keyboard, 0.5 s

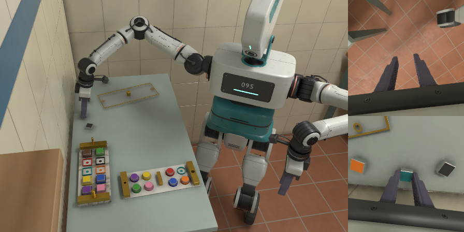R -384 993 1180, -18 98 -2, 13 0 -99, 29. L 429 901 705, 0 100 0, 35 0 94, 38. Base. Camera 1014, 3 64 76, 100 -5 0

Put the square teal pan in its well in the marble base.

R> d6 r41 s28 q7 x10
